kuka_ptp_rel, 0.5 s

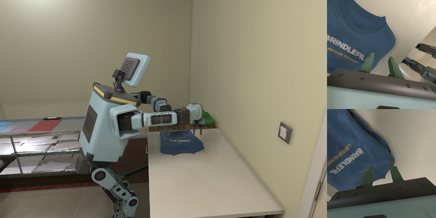R joints 115 29 -103 69 -86 74 -5, 633 -214 124, 10 4 -99, 69 -72 4, 41. L joints 110 -4 -94 88 89 -84 -2, 398 -114 128, -3 -3 -100, -100 6 3, 41. Torso joints 441. Base. Camera -340 -1368 875, 47 81 -34, 86 -50 -1

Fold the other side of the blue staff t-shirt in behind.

R: PTP_REL {A1 -2.08, A2 3.44, A3 -0.30, A4 -1.41, A5 0.66, A6 1.98, A7 -19.41}
R: GRIP(44.4)
L: PTP_REL {A1 -2.33, A2 -8.65, A3 -1.85, A4 -7.25, A5 -2.08, A6 0.53, A7 -12.06}
L: GRIP(43.9)
